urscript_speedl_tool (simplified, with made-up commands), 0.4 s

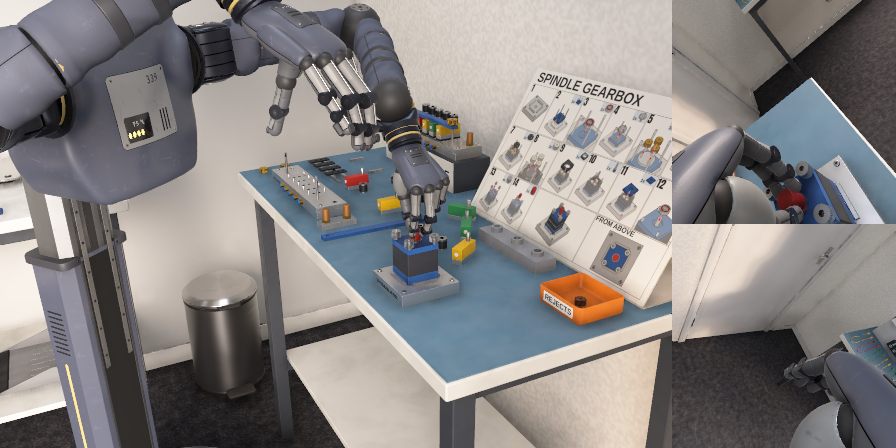R -27 191 730, 0 100 0, 87 0 -49, 96, tips 15 -12 123, 21 106 124, 4 106 125, -13 107 122, -28 104 102. L 107 462 1087, 0 100 0, -38 0 92, 10, tips 14 -32 124, 24 -55 125, 6 -58 125, -10 -43 56, -22 -42 51. Base. Camera 575, -2 38 92, 100 5 0

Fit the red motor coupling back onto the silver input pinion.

right: speedl(in_tool([0.000, 0.000, 0.000, 0.00, 0.00, 0.00]), a=5)
right: rq_move(0)
right: set_thumb([0.000, 0.000, 0.000])
right: set_index([0.000, 0.000, 0.000])
right: set_middle([0.000, 0.000, 0.000])
right: set_ring([0.000, 0.000, 0.000])
right: set_little([0.000, 0.000, 0.000])
left: speedl(in_tool([-0.001, 0.002, -0.016, 0.00, 0.00, 0.00]), a=5)
left: rq_move(255)
left: set_thumb([0.000, 0.000, 0.000])
left: set_index([0.000, 0.000, 0.000])
left: set_middle([0.000, 0.000, 0.000])
left: set_ring([0.000, 0.000, 0.000])
left: set_little([0.000, 0.000, 0.000])
set_base([0.000, 0.000, 0.000])
